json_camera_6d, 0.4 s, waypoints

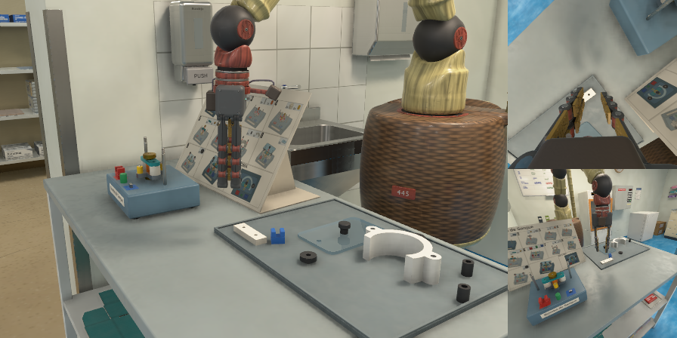R -47 10 946, -3 96 29, 5 -29 96, 36. Camera 401, 0 -96 -28
{"arm": {"position": [-0.047, 0.010, 0.946], "rotation": [-0.998, -0.044, 0.040, 0.051, -0.286, 0.957], "gripper": 0.036}}

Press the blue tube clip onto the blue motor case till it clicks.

{"arm": {"position": [0.047, 0.078, 0.905], "rotation": [-0.999, 0.012, -0.044, -0.045, -0.276, 0.960], "gripper": 0.036}}
